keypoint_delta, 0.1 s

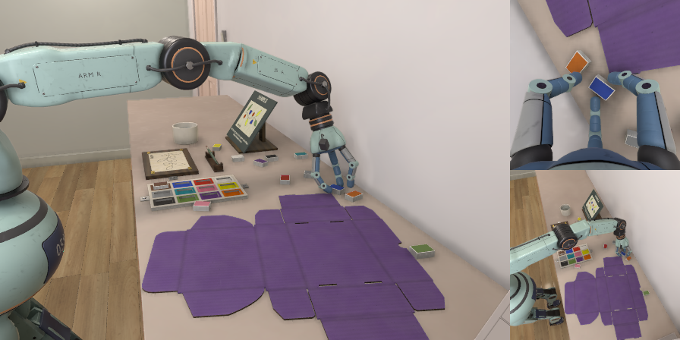R 216 393 944, 29 92 -26, -68 39 62, 45, tips 0 -31 147, 26 15 146, -26 16 147. Base. Camera 418, 0 35 94, 100 0 0

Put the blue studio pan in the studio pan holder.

R500502500502499497496502502t500500500i500500500m500500500
